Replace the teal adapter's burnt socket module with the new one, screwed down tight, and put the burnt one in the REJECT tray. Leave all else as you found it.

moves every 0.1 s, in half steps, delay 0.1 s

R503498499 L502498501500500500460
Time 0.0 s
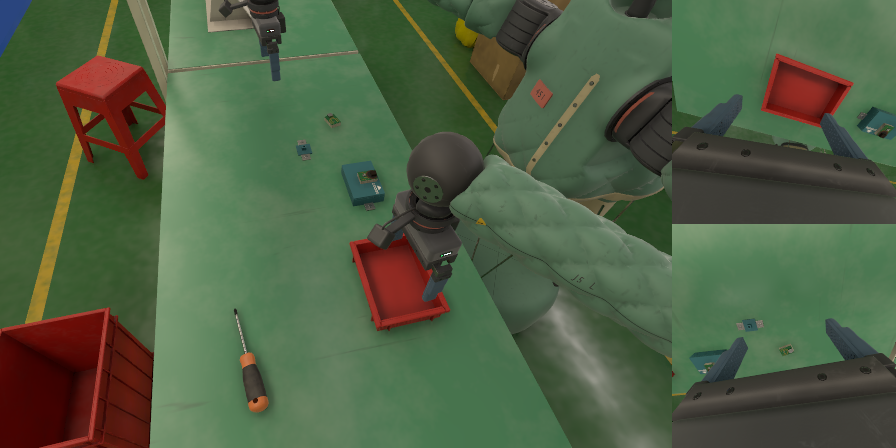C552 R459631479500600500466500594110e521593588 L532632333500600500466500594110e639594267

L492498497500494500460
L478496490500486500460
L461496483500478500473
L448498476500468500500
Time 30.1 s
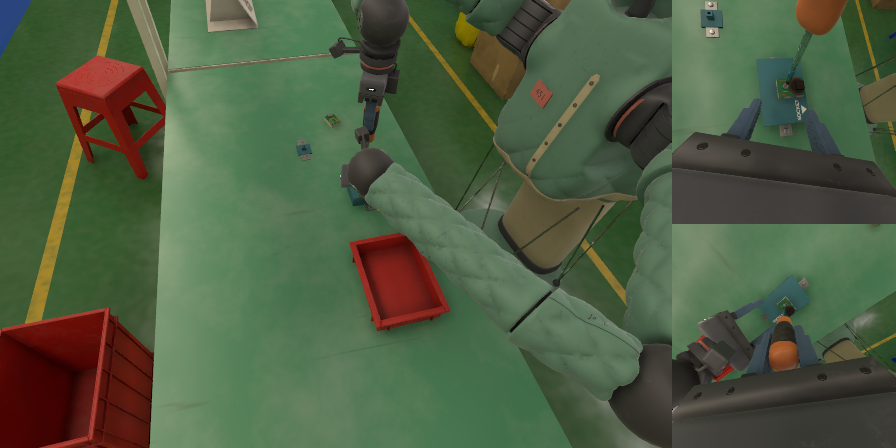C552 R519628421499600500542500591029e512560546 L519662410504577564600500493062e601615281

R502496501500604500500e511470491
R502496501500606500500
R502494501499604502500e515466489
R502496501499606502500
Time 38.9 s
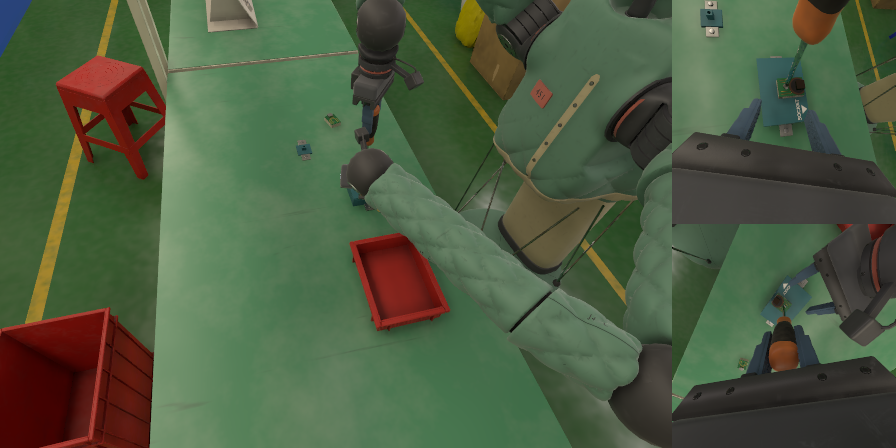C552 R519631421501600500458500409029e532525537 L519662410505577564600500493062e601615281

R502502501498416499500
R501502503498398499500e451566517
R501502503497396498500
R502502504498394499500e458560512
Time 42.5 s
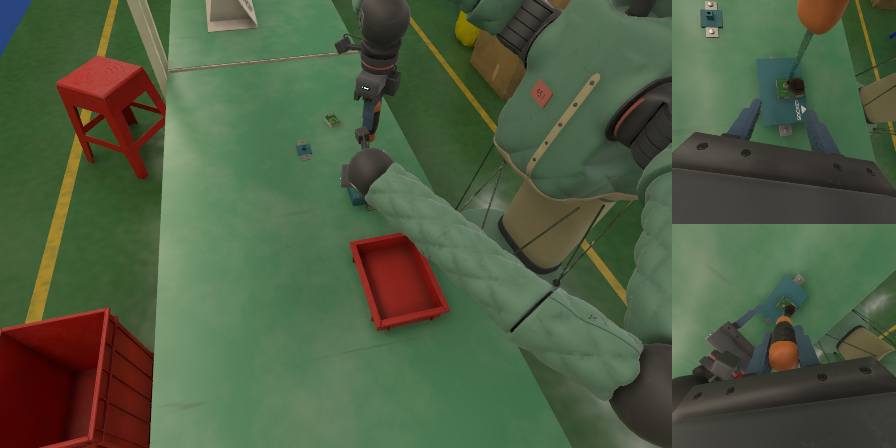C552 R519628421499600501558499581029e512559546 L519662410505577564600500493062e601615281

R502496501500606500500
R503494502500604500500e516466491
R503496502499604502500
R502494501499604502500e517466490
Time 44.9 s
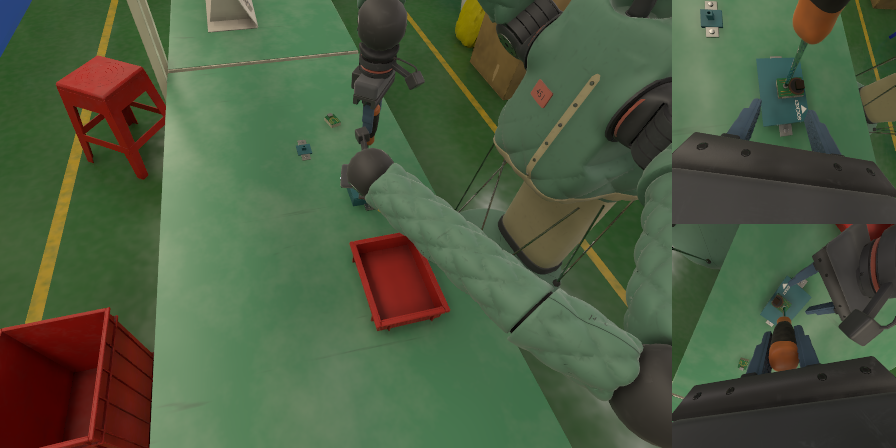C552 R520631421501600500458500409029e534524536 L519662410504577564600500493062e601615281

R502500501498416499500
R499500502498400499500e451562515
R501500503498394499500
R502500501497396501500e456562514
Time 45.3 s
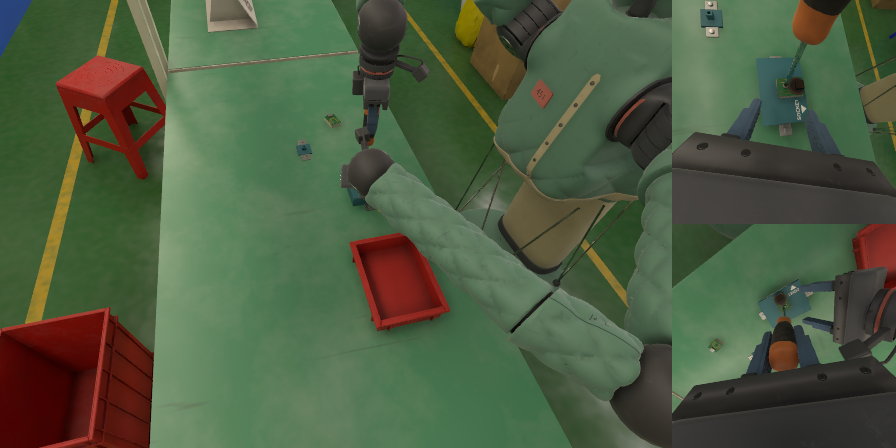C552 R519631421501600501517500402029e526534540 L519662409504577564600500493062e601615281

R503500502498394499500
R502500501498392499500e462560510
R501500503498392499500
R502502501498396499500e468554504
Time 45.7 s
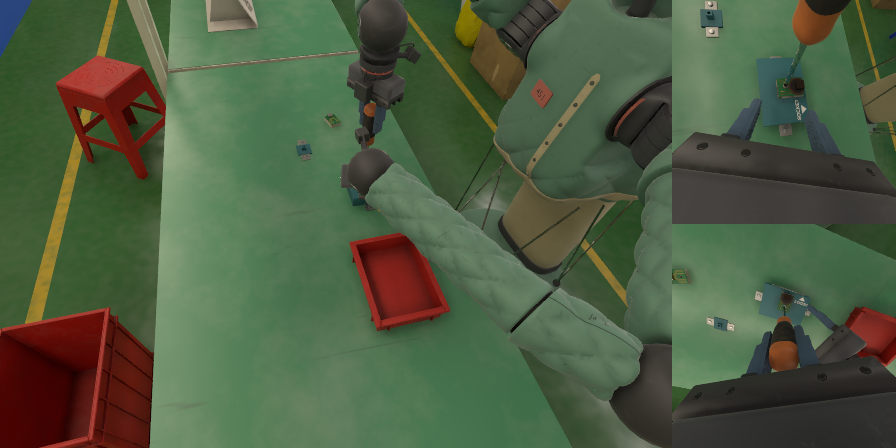C552 R519631421500600501583500444029e519544543 L519662410504577564600500493062e601615281

R501502503498396499500
R502502501498396499500e472550502
R502502501499394497500
R502502501501396498500e474548499
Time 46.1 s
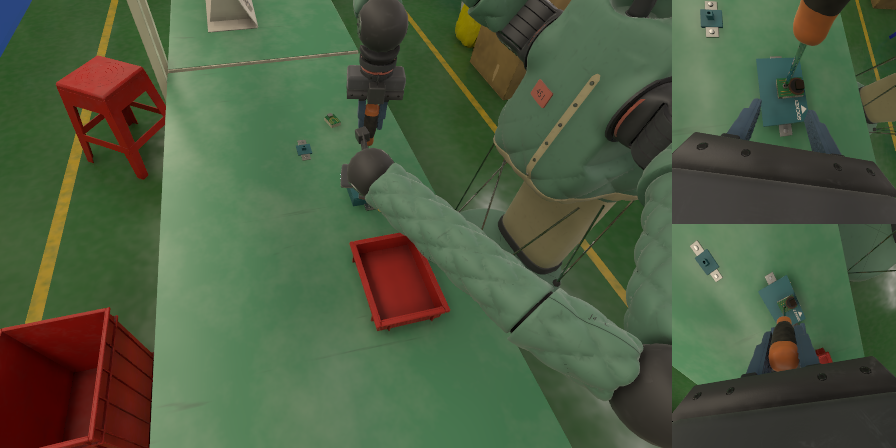C552 R519630421500600501598500520029e515553544 L519662410504577564600500493062e601615281

R502502504498394499500
R502502504498396499500e478548500
R502502501501396498500
R502502501501394498500e480542494
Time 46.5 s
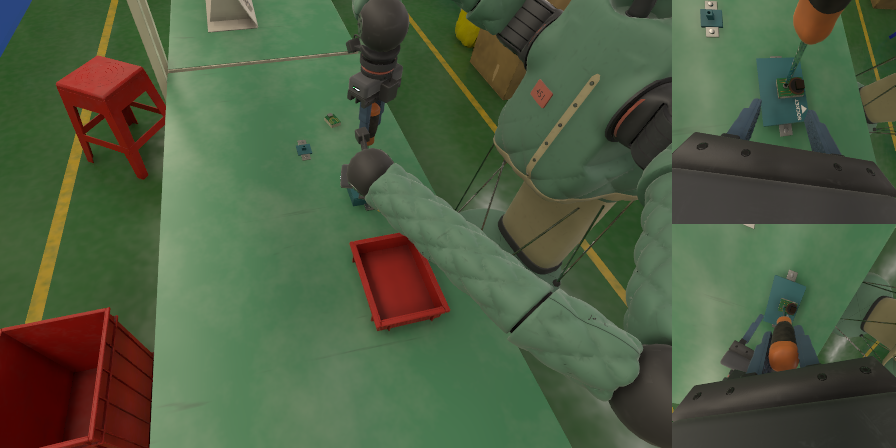C552 R519630421499600500555500583029e511562546 L519662410504577564600500493062e601615281

R502502501500394500500
R503502502500396500500e483540496
R502502501500396500500
R502502501500396500500e483540496
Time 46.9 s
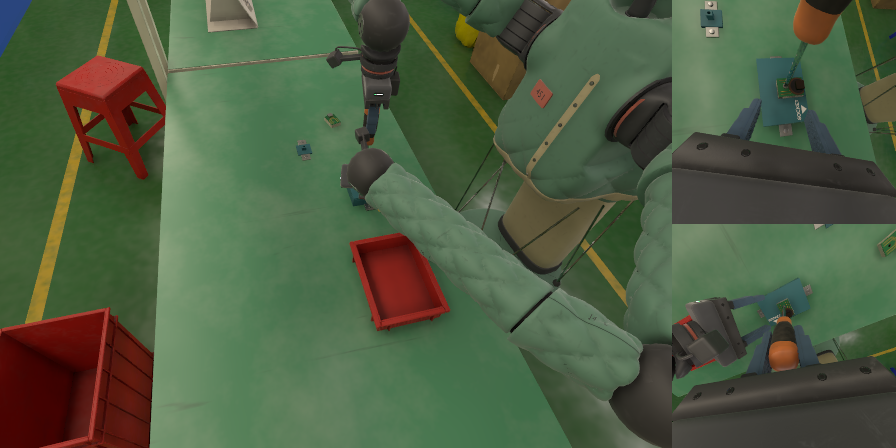C552 R519630421498600500479500598029e508569546 L519662410504577564600500493062e601616281

R502502501500396500500
R502502501502392501500e485538494
R502500501502400501500
R502490501500440500500
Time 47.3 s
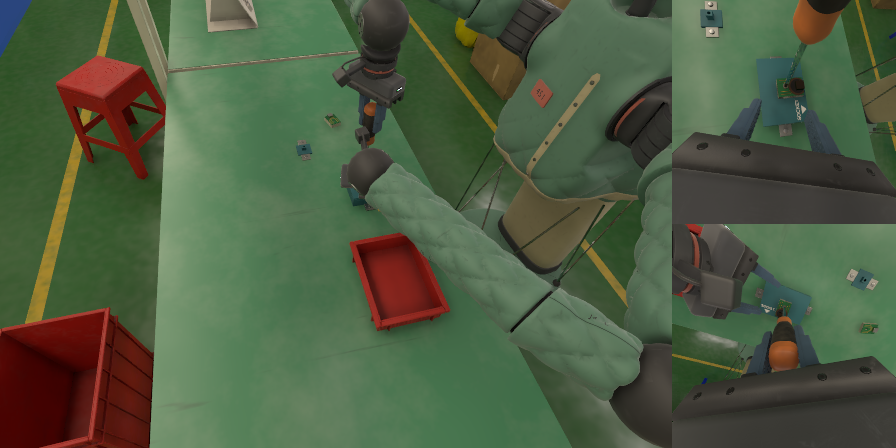C552 R519630421499600499421500561029e506574546 L519662410504577564600500493062e601615281

R501482503500486500500
R501482503500540500500e505484493
R503490502500584500500e508472491
R503494499500602500500e507472493
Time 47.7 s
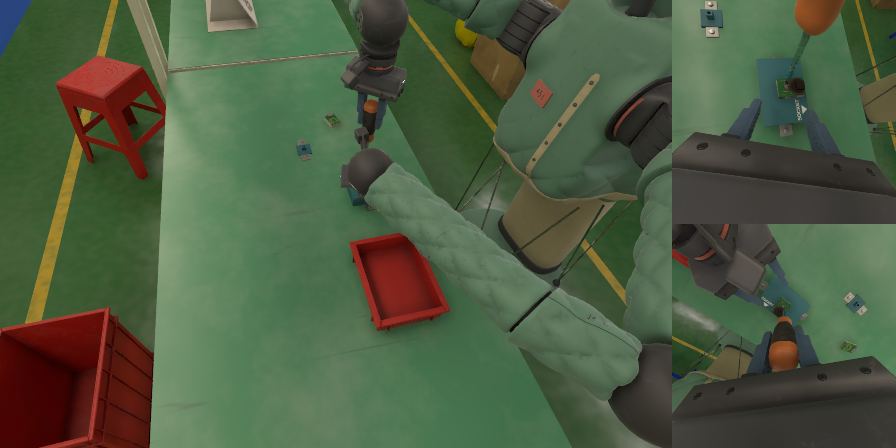C552 R519628421499600499418500558029e507572547 L519662410505577564600500493062e601615281

R502496501500604500500
R501496503500606500500e507476493
R501496503500604500500
R503494502500604500500e510472492
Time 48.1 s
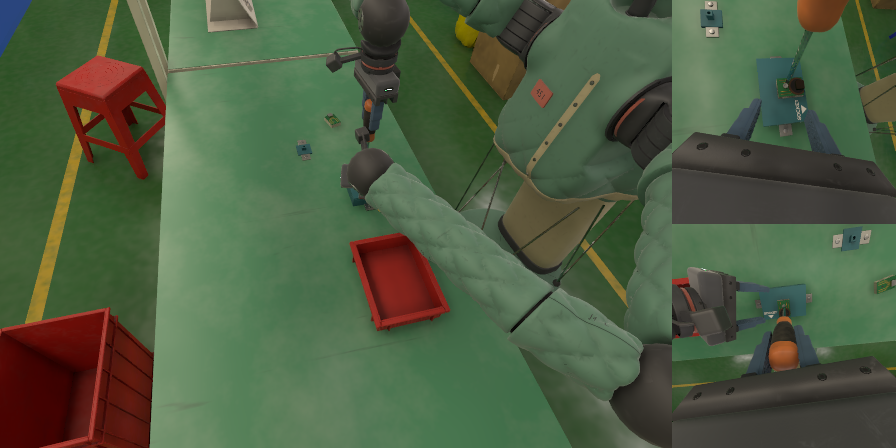C552 R519628421499600500483499599029e509565546 L519662410505577564600500493062e601615281

R503494502500606500500
R504494501499604502500e511470491
R502496501499606502500
R502496501500606500500e512468489
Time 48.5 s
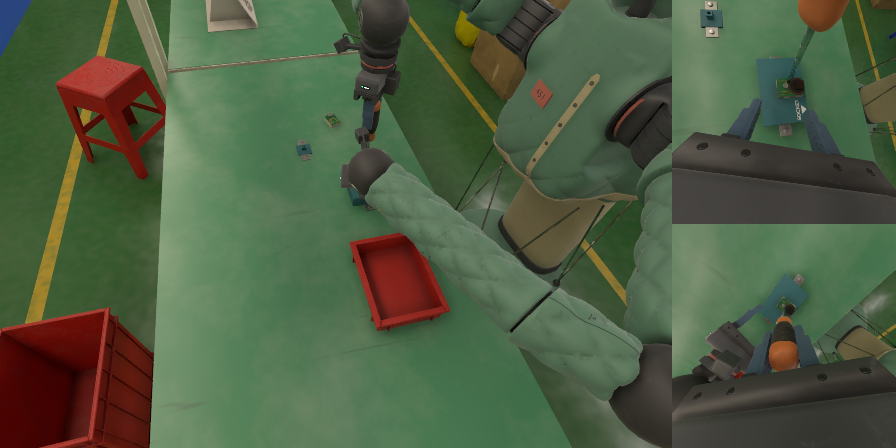C552 R519628421499600501550499587029e512559546 L519662410504577564600500493062e601615281

R502496501500606500500
R502494501500604500500e515466489
R503496502500606500500
R503496502499604502500e518466488
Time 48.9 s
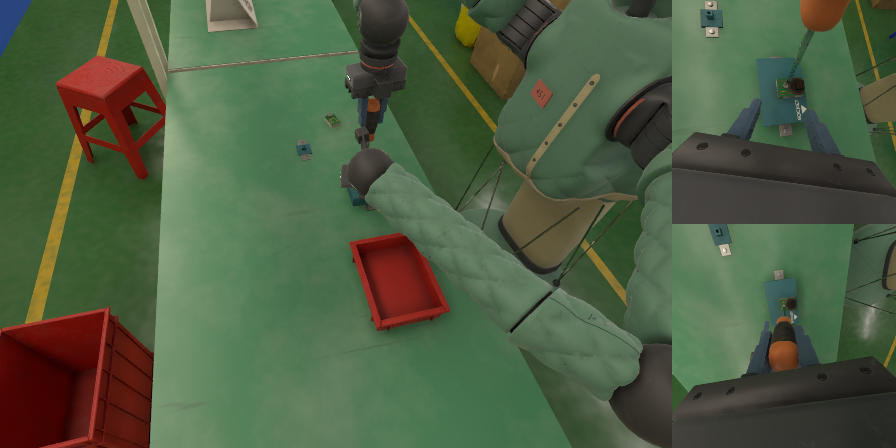C552 R519627421501600501599499515029e517549545 L519662410505577564600500493062e601615281

R502496501499606502500
R502494501500604500500e520462485
R502494501500606500500
R502494501500606500500e524458480
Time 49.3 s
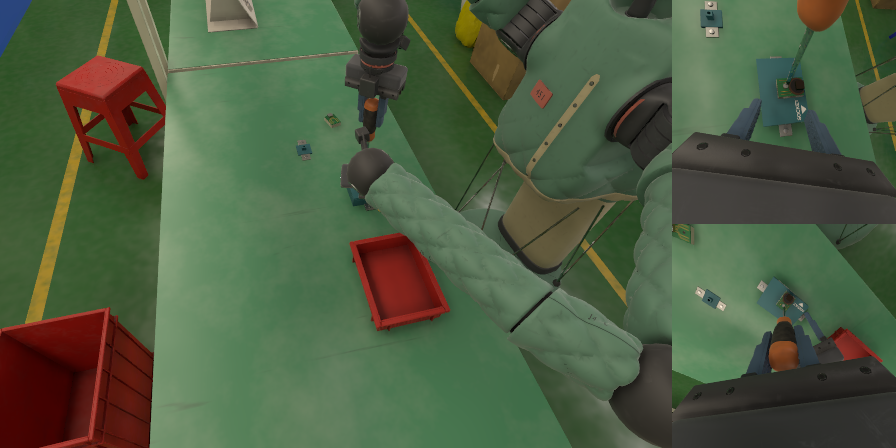C552 R519627421501600500580499440029e523539543 L519662410504577564600500493062e601616281

R502496501500606500500
R502494501500604500500e527456475
R502494501500604500500
R503496499499604502500
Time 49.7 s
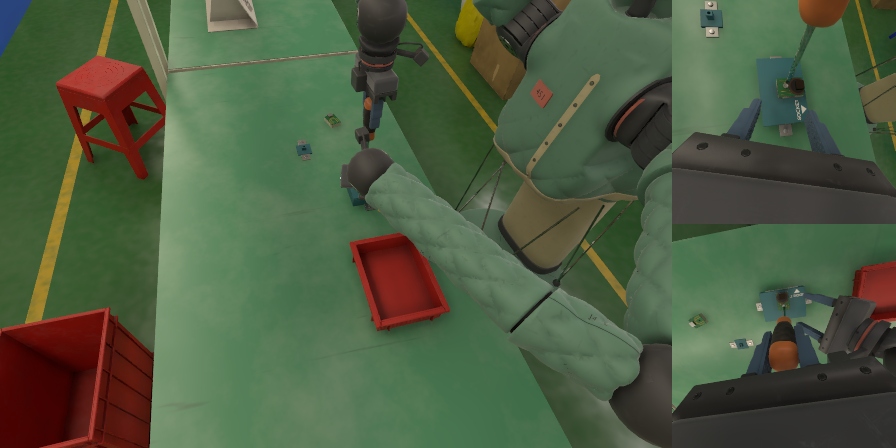C552 R519627421501600499514499401029e531528540 L519662410505577564600500493062e601615281

R502496501499600502500e534454468
R502496501500562500500
R501496503500522500500
R501498503
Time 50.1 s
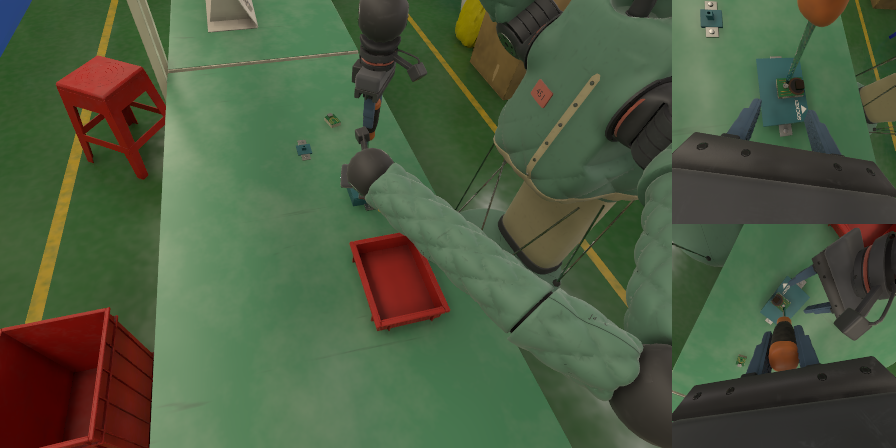C552 R520627420500600499458499409029e537521536 L519662409504576564600500493062e601615281

hold
hold
R503504502e480518494
R502512504e472528495
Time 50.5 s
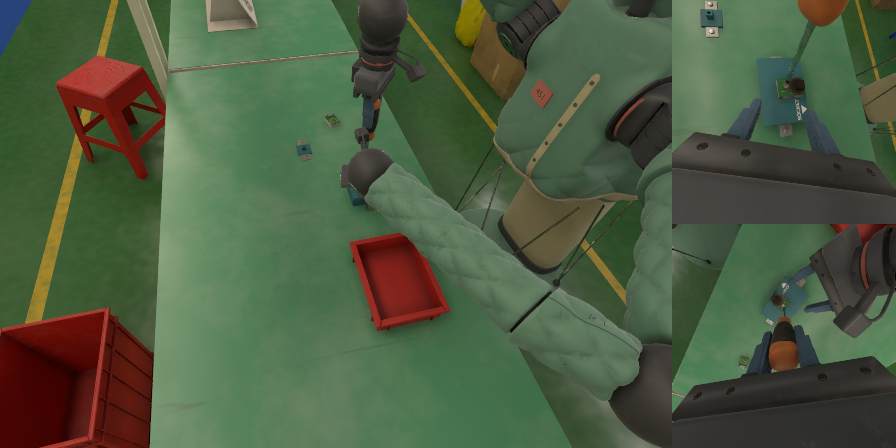C552 R520627421500600499458499409029e536521537 L519662410505577564600500493062e601615281

R501514503e468534497
R501510503e471532499
R501508503e477524494
R502504501500494500500
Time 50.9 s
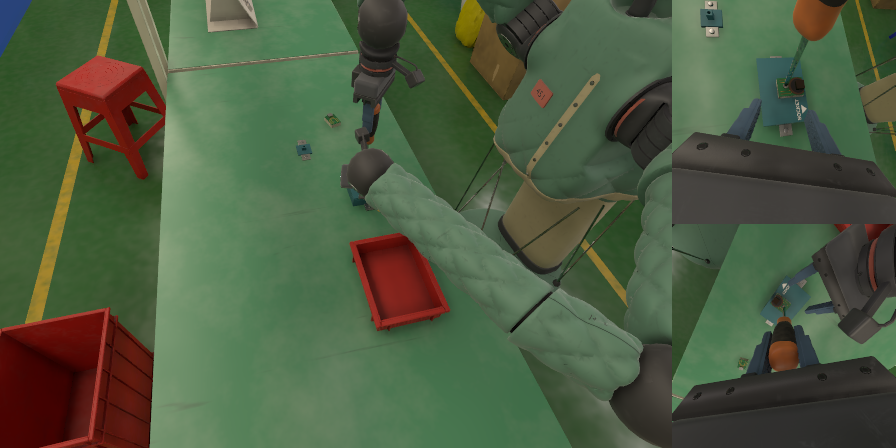C552 R520630421501600499458500409029e532526538 L519662410505577564600500493062e601615281

R502502501500456500500
R502502501500416500500
R501502503498398499500e454564514
R501502503498396499500
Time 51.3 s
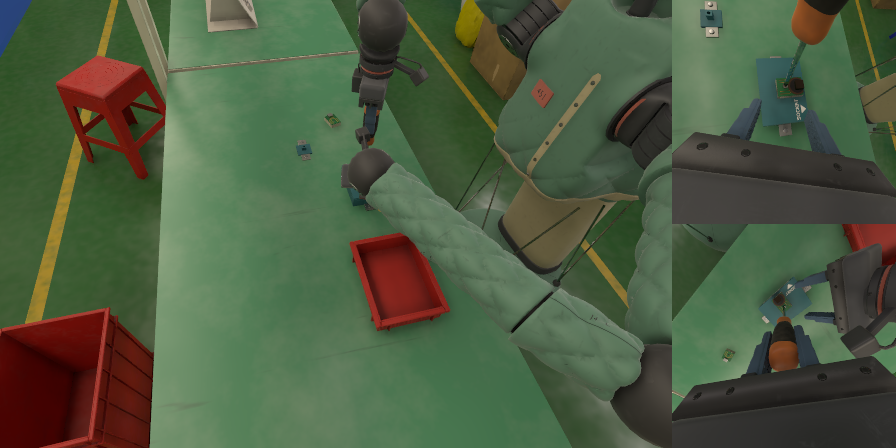C552 R520630421501600501499501400029e526534540 L519662409504577564600500493062e601615281

R502502504498396499500e460560511
R502502504498394499500
R503502502498394499500e464558507
R502502501498394499500
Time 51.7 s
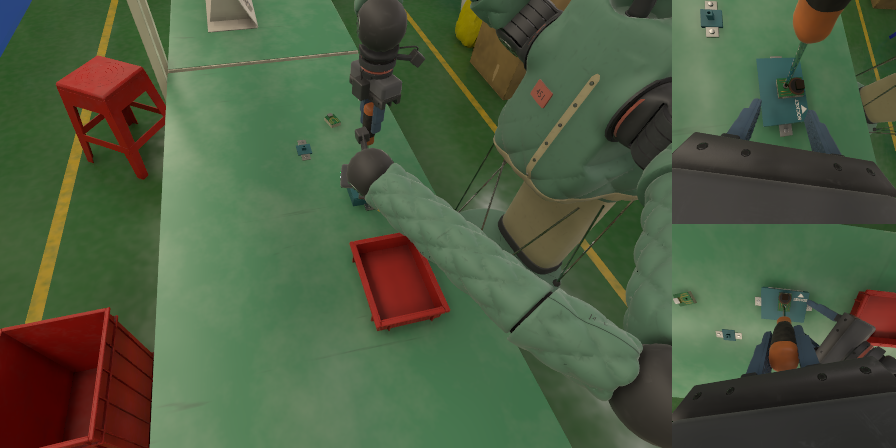C552 R520630421500600501570500428029e520544543 L519662410504577564600500493062e601616281

R502502501498392499500e467554502
R501502503499394497500
R503502502500396500500e473550501
R503502502500392500500
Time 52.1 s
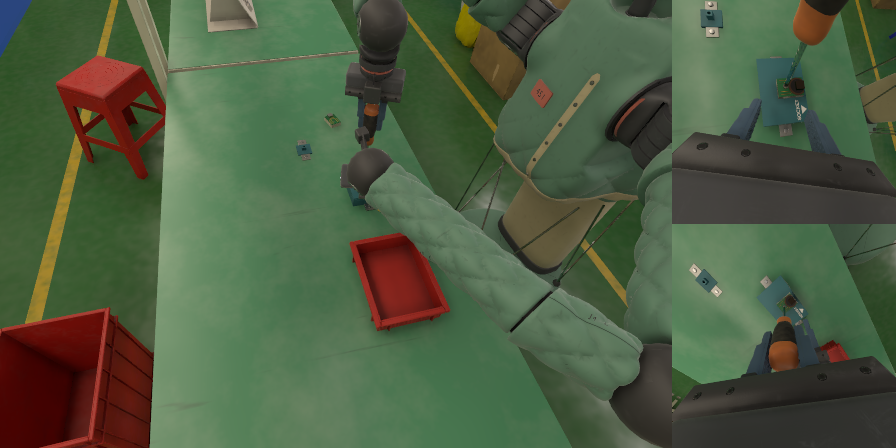C552 R519630421500600501600500499029e515553545 L519662410504577564600500493062e601615281

R501502503501392498500e476548500
R501502503499394497500
R501502503501392498500e478544500
R502502501501392498500
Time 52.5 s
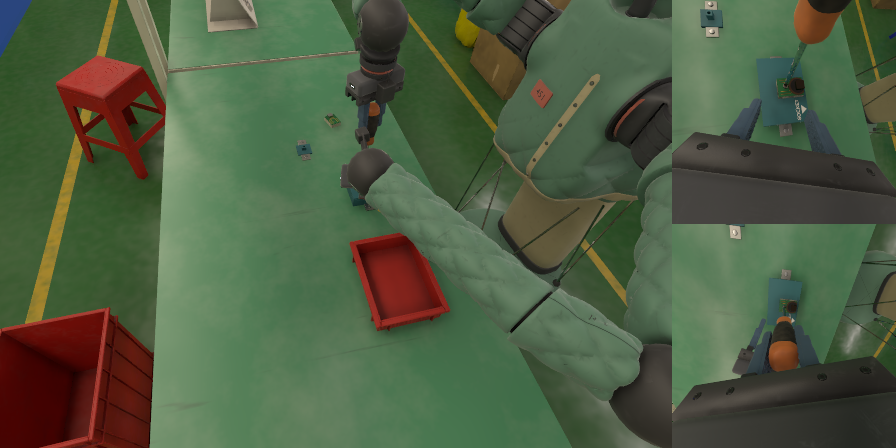C552 R519630421499600501570500571029e511561546 L519662410504577564600500493062e601615281

R502502501501396498500e481542496
R503502502500392500500
R503502502500394500500e483540496
R502502501503394499500
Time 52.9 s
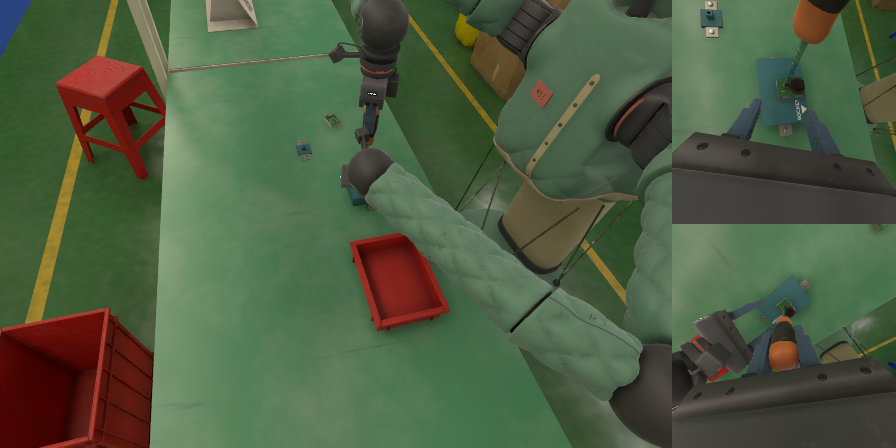C552 R519630421498600500498500600029e508568546 L519662410504577564600500493062e601615281

R502502501503396499500e483540496
R501502503500396500500
R501502503500394500500e486540495
R502500501502398501500
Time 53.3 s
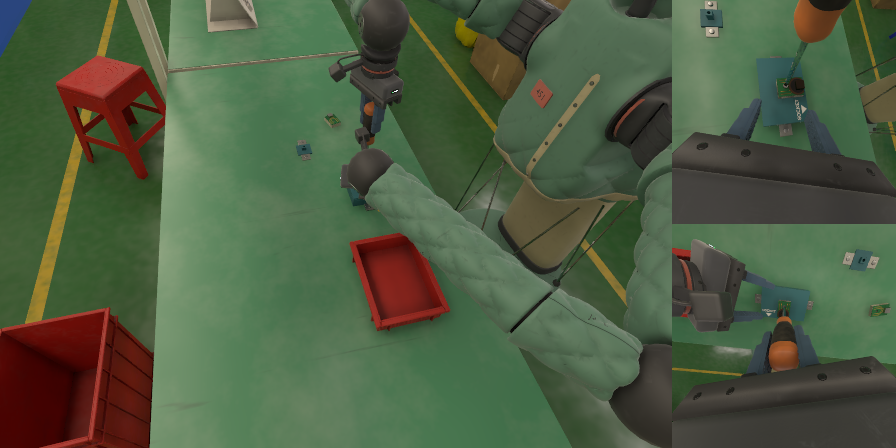C552 R519630421499600499428500570029e506576547 L519662410504577564600500493062e601615281

R502492501502436501500
R502482501502484501500
R501482503500540500500e505482493
R503490502500584500500e508472496
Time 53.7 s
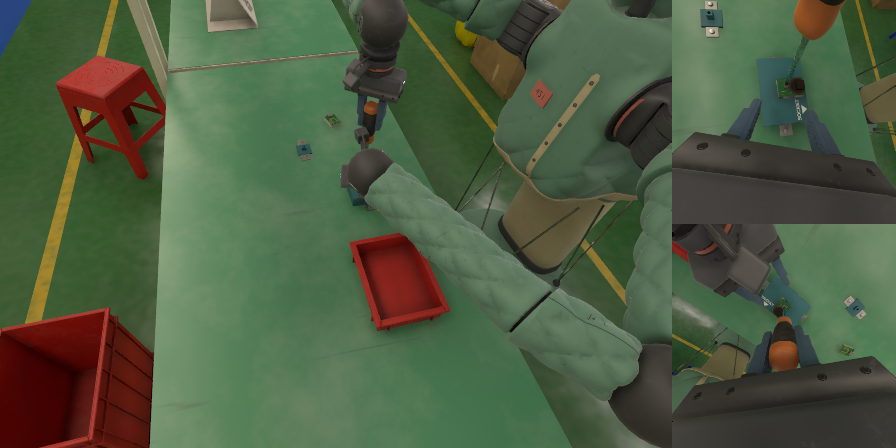C552 R519629421499600499408499540029e505577546 L519662410505577564600500493062e601615281

R503494502500600500500e507476497
R502496501500604500500
R500496500499604502500e507474493
R502496501500606500500
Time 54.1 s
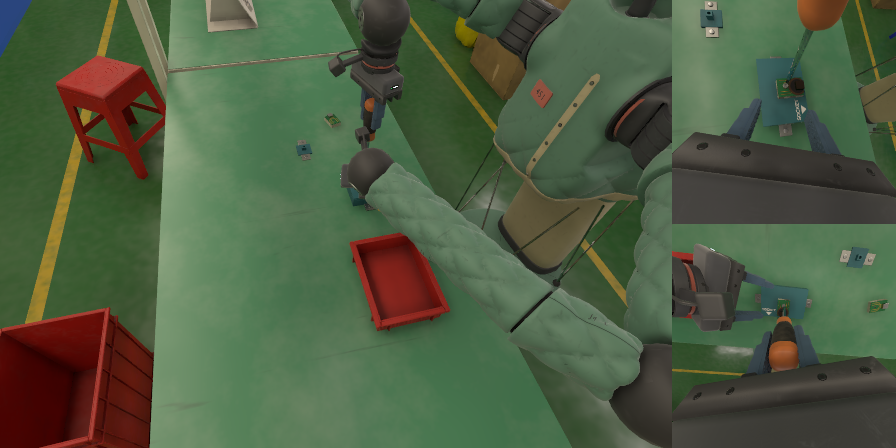C552 R519628421499600500464499593029e508569546 L519662410504577564600500493062e601615281

R503494502500606500500e511470495
R503496502500606500500
R502494504499606502500e512470494
R502494501499604502500
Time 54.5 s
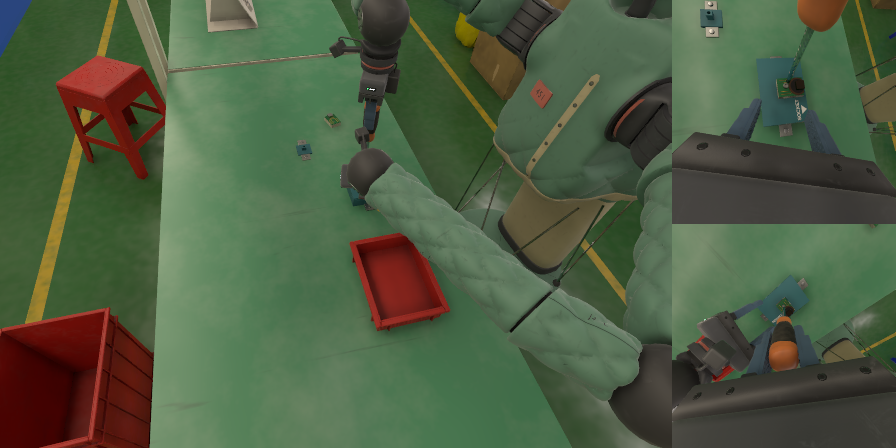C552 R519628421499600501541499591029e511561546 L519662410504577564600500493062e601615281

R502496501500606500500e511470491
R502496501500606500500
R503496502500608500500e514466490
R503496502499606502500
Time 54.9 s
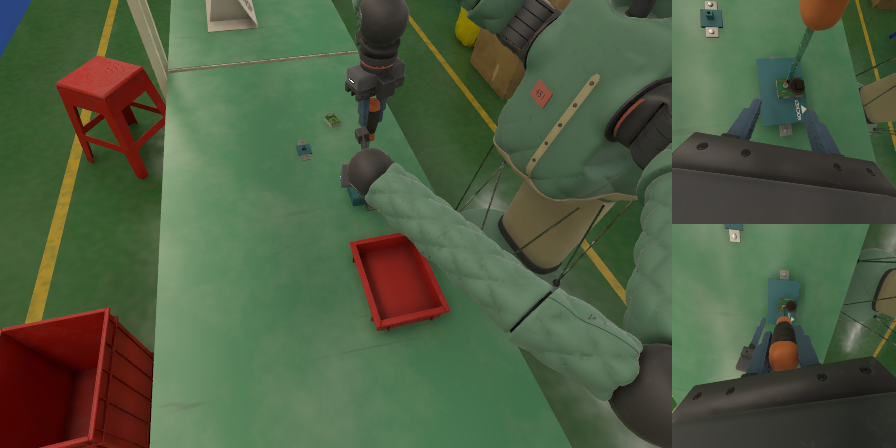C552 R519627421500600501594499535029e515553545 L519662410505577564600500493062e601615281

R503494502499606502500e517466490
R502494501500606500500
R502494501500606500500e517464485
R502496501500602500500e521460483
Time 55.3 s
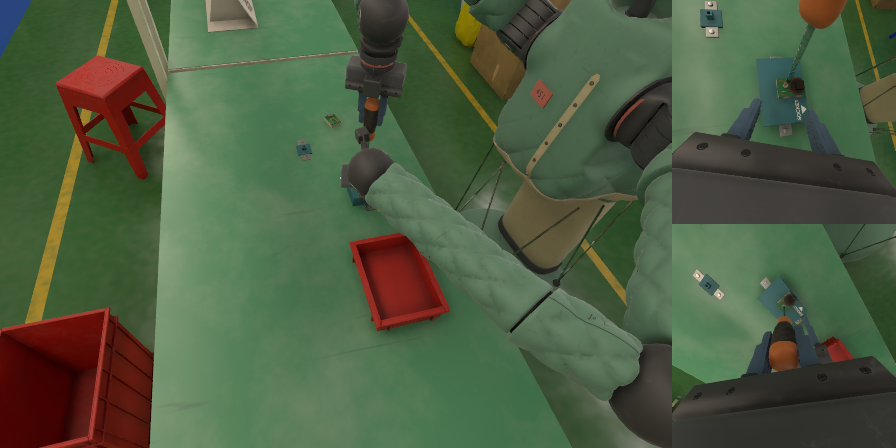C552 R520627421501600501590500457029e520544544 L519662410504577564600500493062e601615281

R503496499500606500500
R502496501500606500500e524460480
R502494501499604502500
R502494501499604502500
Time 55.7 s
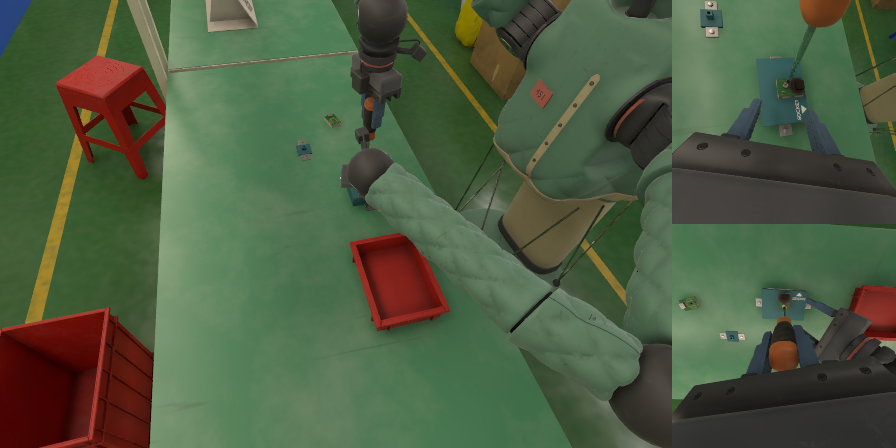C552 R520627421501600500533499406029e527533542 L519662410505577564600500493062e601615281

R502496501500606500500e532454471
R502496501500598500500
R502494501500562500500
hold
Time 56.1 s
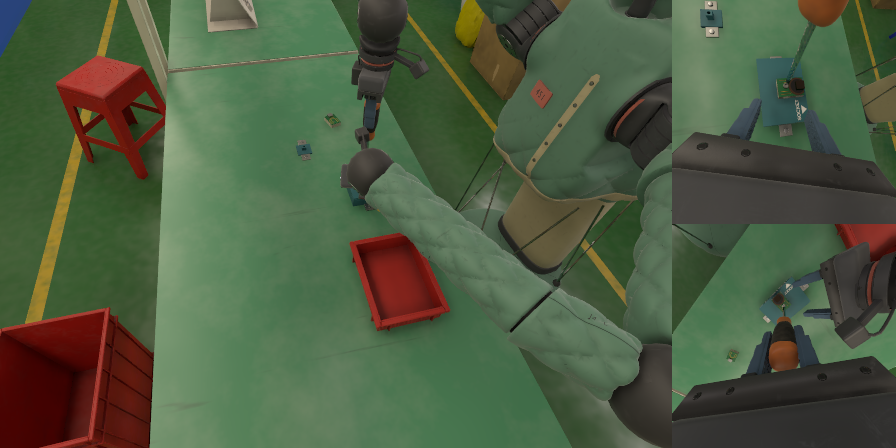C552 R520627421501600499461499408029e535523538 L519662410504576564600500493062e601616281

R501498503500502500500
hold
R501498503
R501504503
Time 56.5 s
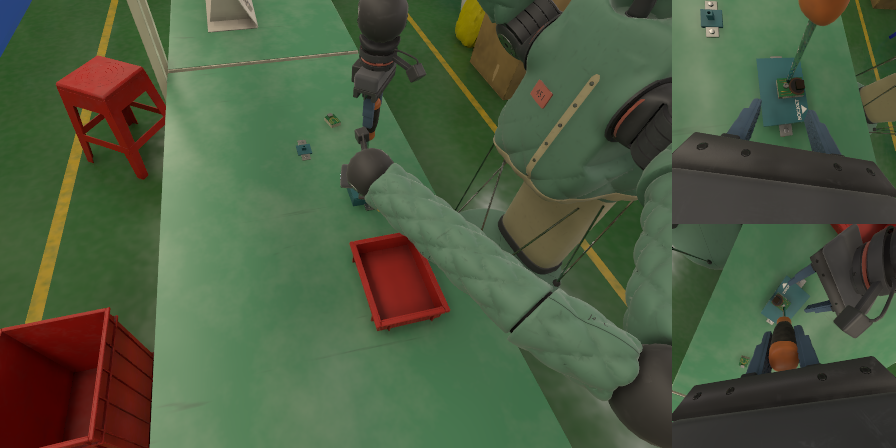C552 R519627421501600499458499409029e535523538 L519662410505577564600500493062e601616281

R501512503
R502512501
R502510501
R501508503
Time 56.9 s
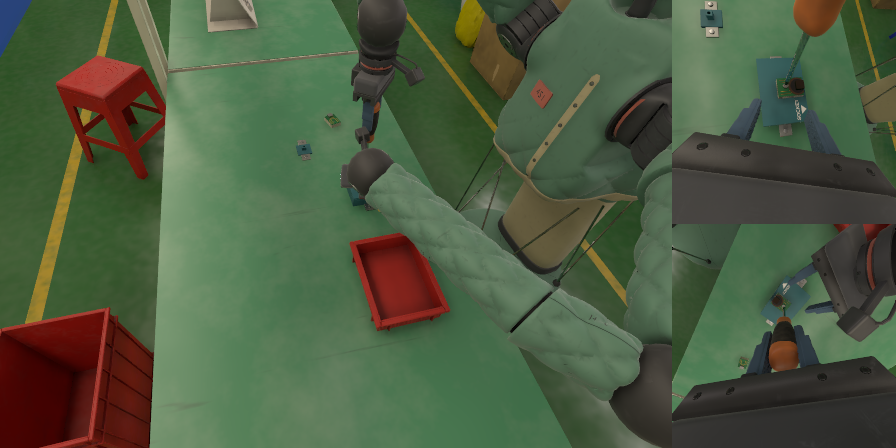C552 R519629421501600499458499409029e534524537 L519662410504577564600500493062e601616281

R501506503500494500500
R501502503499456502500
R502502501499414502500e456552511
R501502503498392499500
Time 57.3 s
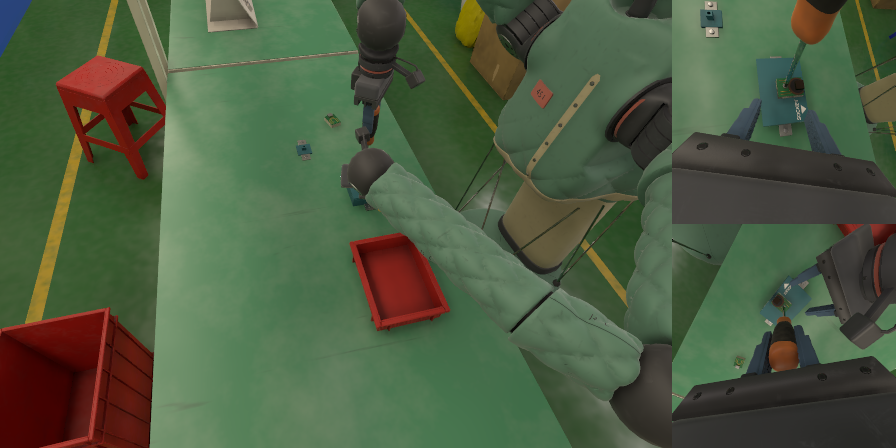C552 R520630421501600500479500402029e530529539 L519662409504577564600500493062e601616281

R501502503498388499500e452564513
R501502503498388499500
R503502502498390499500e461560507
R502502504498392499500
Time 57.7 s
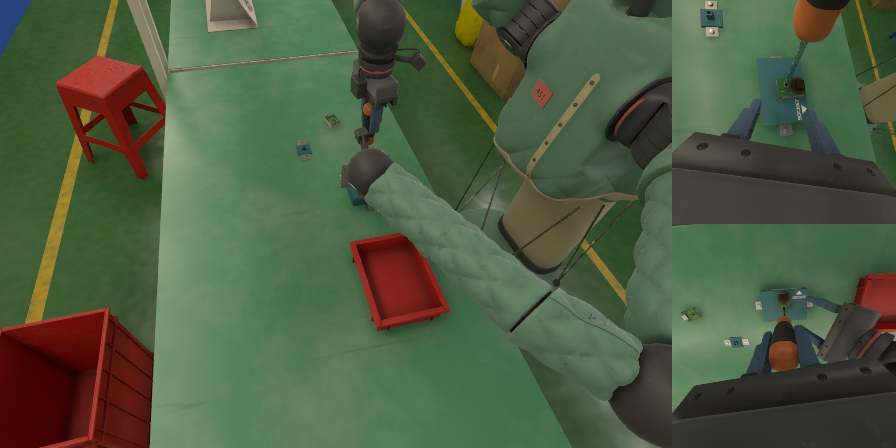C552 R519630421501600501557500418029e522540542 L519662410504577564600500493062e601616281

R503502502500390500500e463558504
R501502503500388500500
R501502503501390498500e470552501
R501502503501390498500
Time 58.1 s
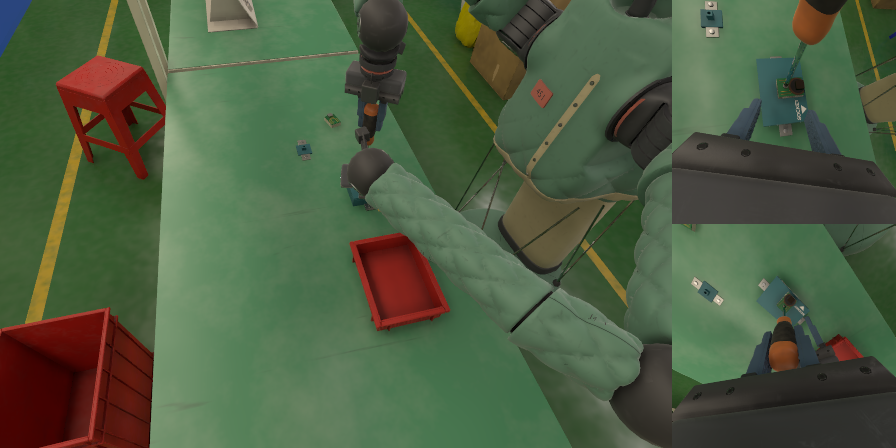C552 R519630421500600501599500487029e516551544 L519662410504577564600500493062e601616281

R503502502500392500500e474548499
R502502504500390500500
R501502503501388498500e475548497
R501502503501390498500
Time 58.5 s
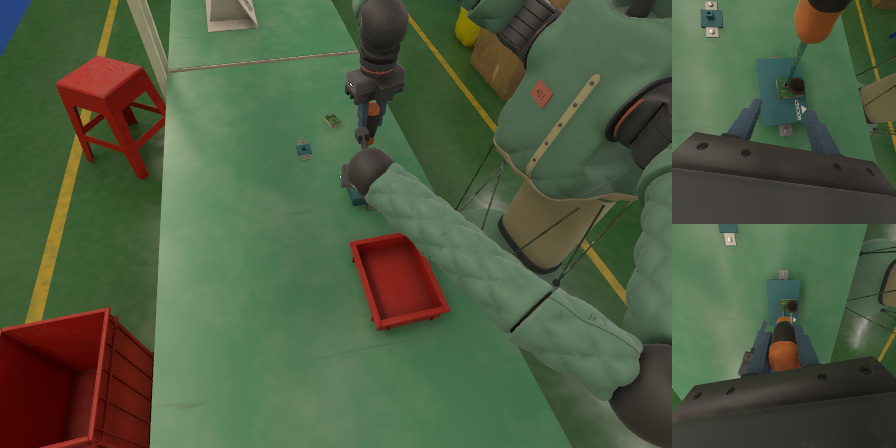C552 R519630421499600501577500564029e512559546 L519662410504577564600500493062e601615281

R502502501501392498500e479542495
R502502501502390501500
R502502501502396501500e482540495
R501502503500434500500
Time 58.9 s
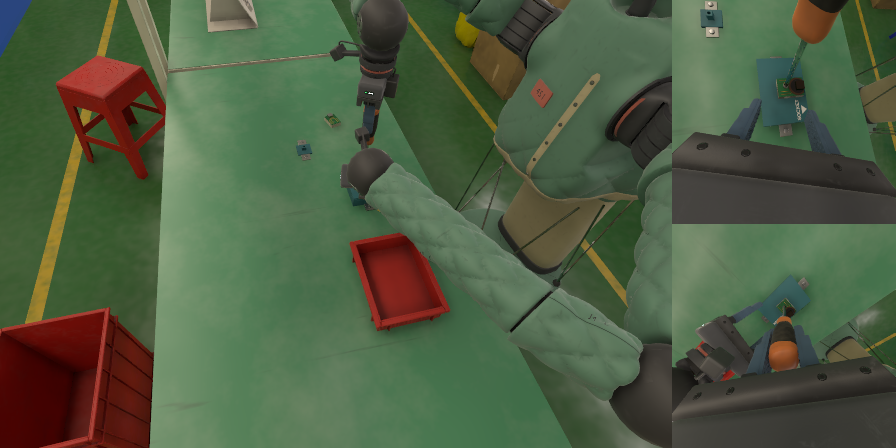C552 R519630421498600500506500600029e509567546 L519662410504577564600500493062e601615281

hold
R501502503502496501500
R502502501
R502500501
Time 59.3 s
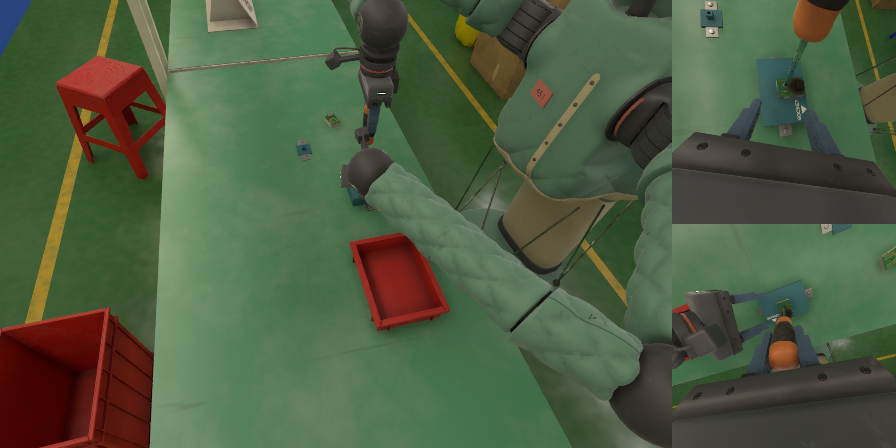C552 R519630421499600500487500599029e508568546 L519662410504577564600500493062e601615281

R501492503
R501480503 L501498503499498502464
R502450504 L501496506494494501500
R503422502e511470495 L500496510487488501500
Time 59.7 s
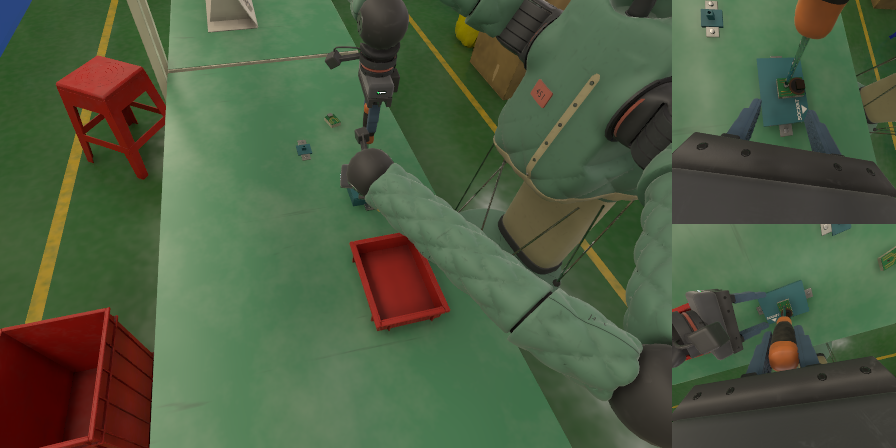C552 R519628421499600500487500599029e509566546 L519662410503577564600500494062e601614281

R499402502e515462496 L500496514478482500500
R491392503e515464496 L500498514474478499500
R470394508e513474499 L500498517472476498500
R446406511e509484501 L500498517472476498500
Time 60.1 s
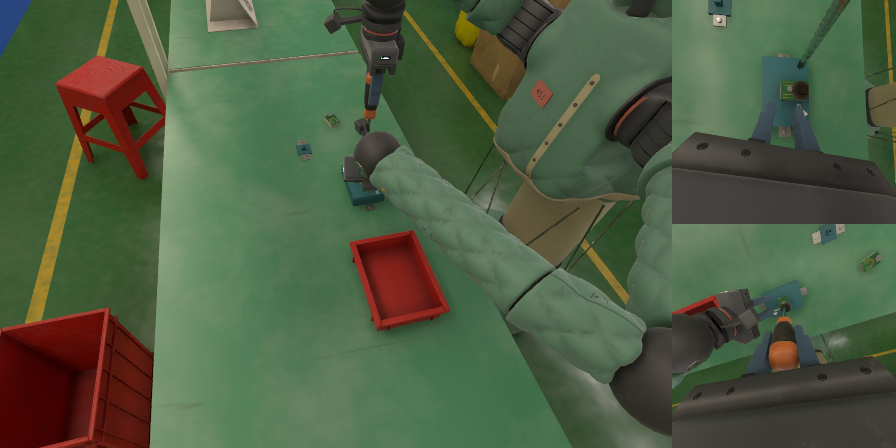C552 R517607421498600500487500599029e514557547 L518662412496586551600500508026e596603286

R423434517e502498501 L499496516472476498500
R406456520e494510501 L501496516472476495500
R395478522e490520500 L501496516473476493500
R394492524e488524496 L501496516474478492500
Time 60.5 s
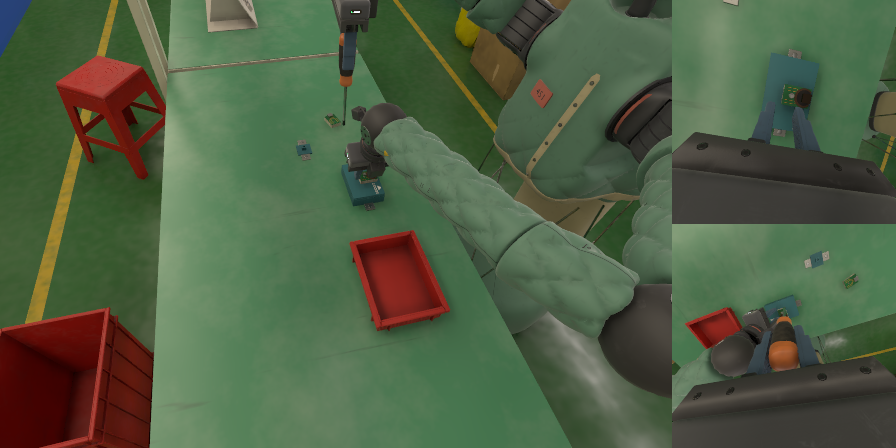C552 R502595424499600500487499599029e514556549 L518661415491594533597500524026e589593292

R395498522e486524493 L504496515474478492500
R393498521e483524486 L506494516475476490500
R400498518e483522479 L507494515476478488500
R405498517e484520477 L505494513478480490500
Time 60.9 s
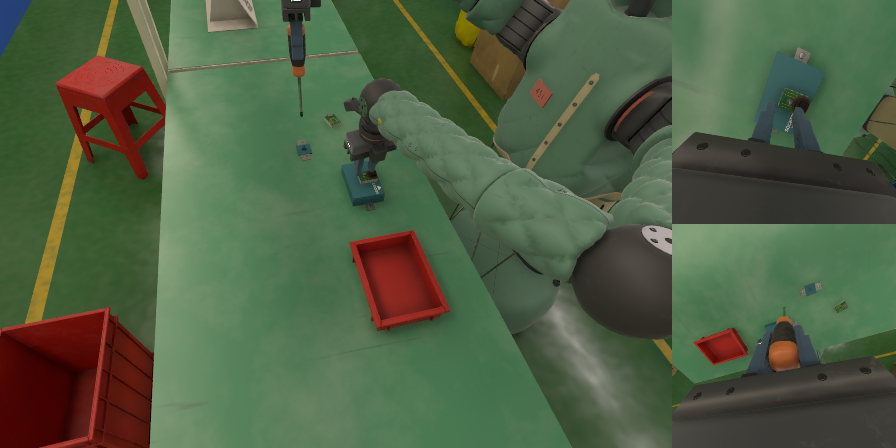C552 R475594430499600500487500599029e512561548 L518661419495599511590500543026e578579306

R428498513e487516476 L503494509483484493500
R455498508e489512480 L505496506490484493500
R480498501 L506496502495460497500
L503496499500432500500e495488511
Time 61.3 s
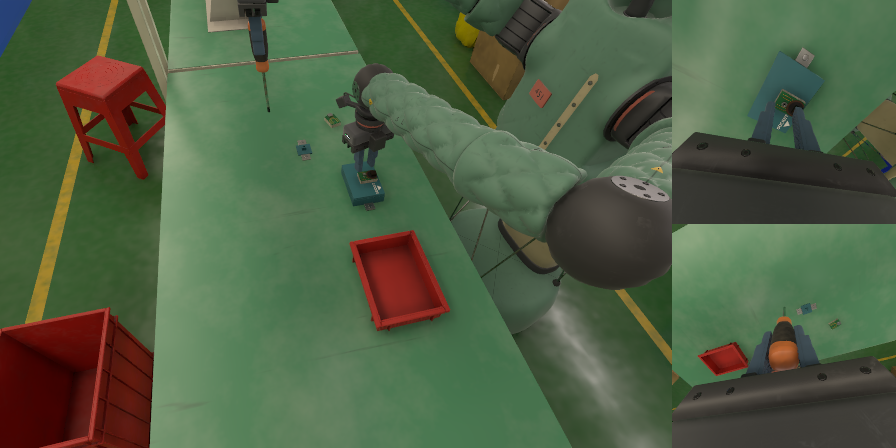C552 R461594433499600500487500599029e511562547 L519661421500600500583500556026e574574312

L503498499502418501500
L503498499500416500500e496486512
L501496498500414500500
R503496499 L501496498500416500500
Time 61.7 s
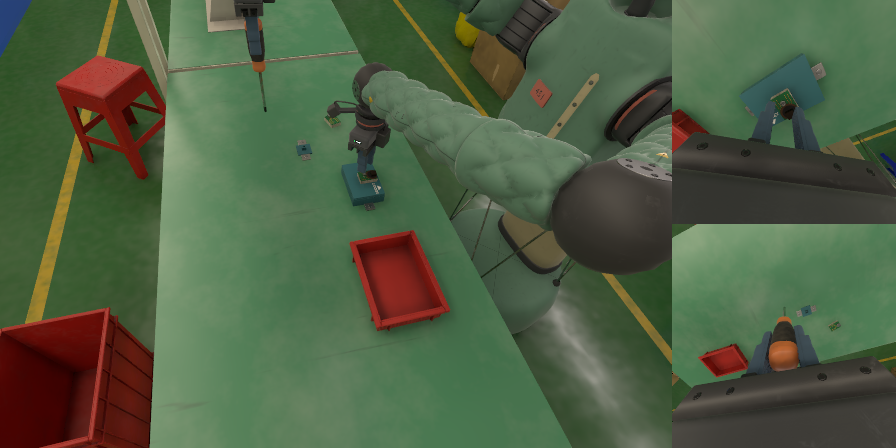C552 R461594433498600500487500599029e511562547 L519661421500600500536500593026e575569314

L503498499500416500500e498486510
L503498499502424501500
L503496499502452501500
L501496498500482500500
